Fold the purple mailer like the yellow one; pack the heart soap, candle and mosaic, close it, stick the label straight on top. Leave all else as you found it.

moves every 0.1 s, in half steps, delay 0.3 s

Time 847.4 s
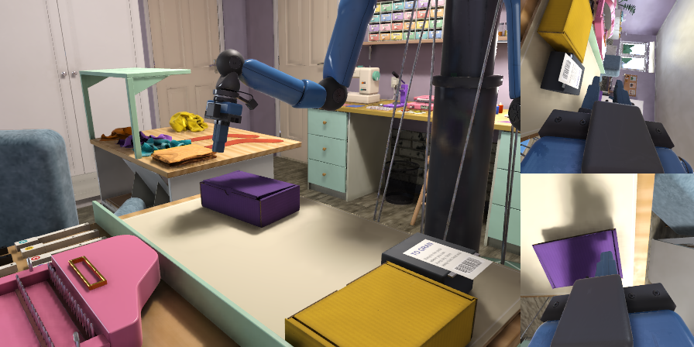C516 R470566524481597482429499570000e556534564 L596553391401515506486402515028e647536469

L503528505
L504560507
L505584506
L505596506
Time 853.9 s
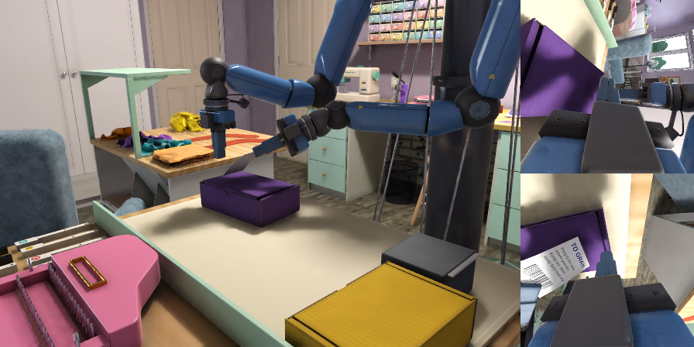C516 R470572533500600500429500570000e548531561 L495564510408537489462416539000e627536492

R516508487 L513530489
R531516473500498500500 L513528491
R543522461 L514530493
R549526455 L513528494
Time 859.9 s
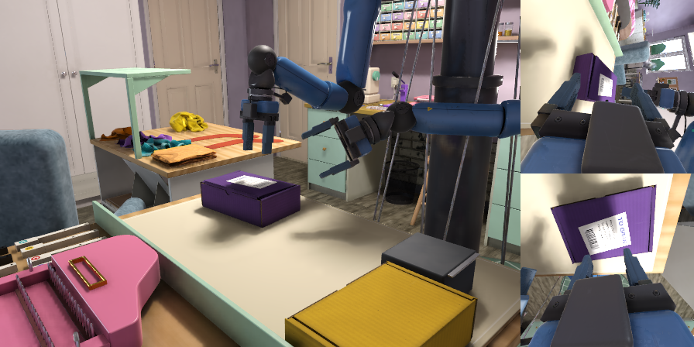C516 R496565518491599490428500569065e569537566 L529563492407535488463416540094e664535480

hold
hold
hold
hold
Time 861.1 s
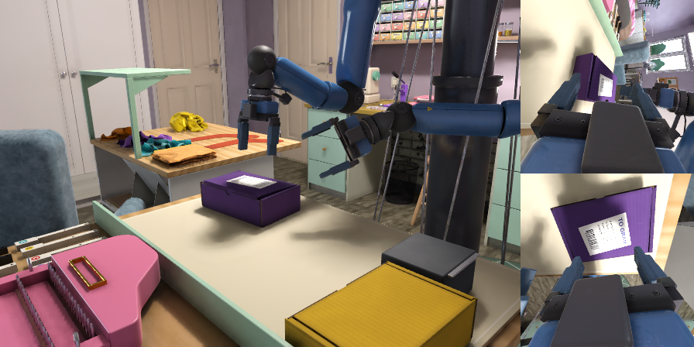C516 R496566518491599490428500569094e569537566 L529563492407535488463416540094e664535480

hold
hold
hold
hold
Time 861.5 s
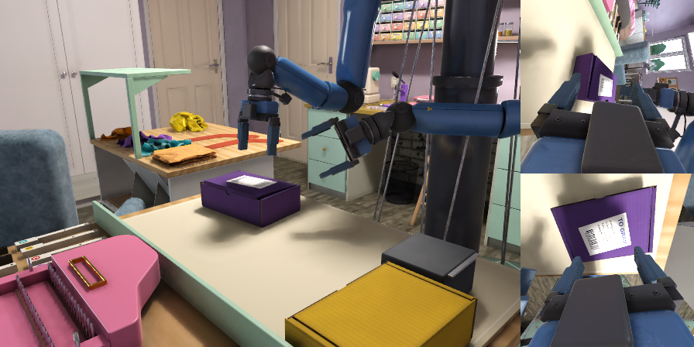C516 R496566518491599490428500569094e569537566 L529563492407535488463416540094e664535480

done
